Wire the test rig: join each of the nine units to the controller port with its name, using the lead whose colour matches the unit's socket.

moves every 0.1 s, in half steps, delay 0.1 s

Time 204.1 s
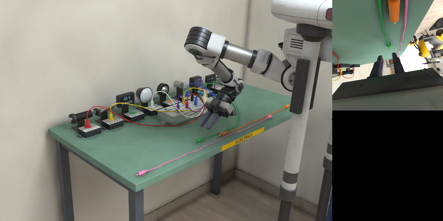C522 R541670634443562447568500427026e530576611

R487522479
R481532471
R479534470
R481534471501498501500
R485532478
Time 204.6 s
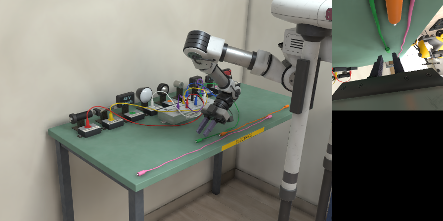C522 R537676629443562446569500427026e529579607

R490528485500500500500
R493522490
R496512496
hold
hold
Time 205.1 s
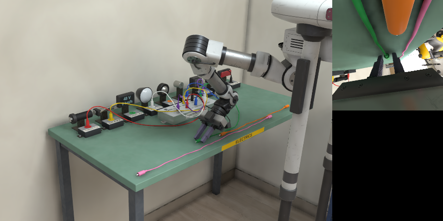C522 R534682625443562446569500428026e528583605

R500502500500500500474
hold
hold
hold
hold
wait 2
